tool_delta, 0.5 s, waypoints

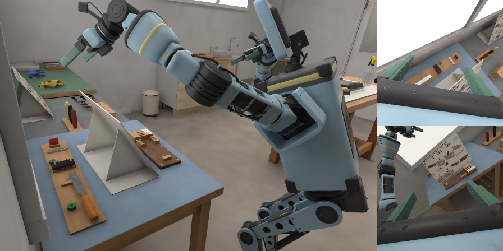R 258 149 1193, -79 36 -50, -38 34 86, 110. L -336 126 766, -75 65 10, 13 0 99, 110. Base. Camera 567, 3 39 92, 100 -7 0

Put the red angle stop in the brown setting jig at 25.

R500500501500500500500 L500500501 B463590411
